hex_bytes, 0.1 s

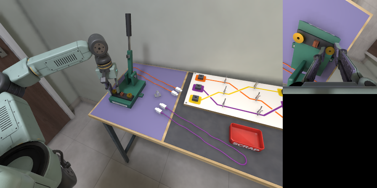R -195 463 502, 0 100 0, -100 0 1, 25. Camera 1328, -8 71 70, 99 11 0

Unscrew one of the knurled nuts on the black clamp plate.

8008008007FE800557FFA
